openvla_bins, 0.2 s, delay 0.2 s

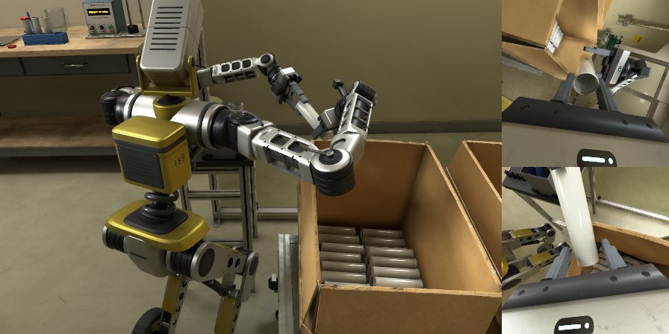R 222 -105 1235, -30 38 88, 86 -29 42, 58. L 161 -193 1288, 49 74 -46, 18 -60 -78, 41. Base. Camera 1483, -4 -86 -51

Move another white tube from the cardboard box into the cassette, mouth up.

166 151 116 121 163 161 135 100 102 141 158 111 144 65 128 128 128
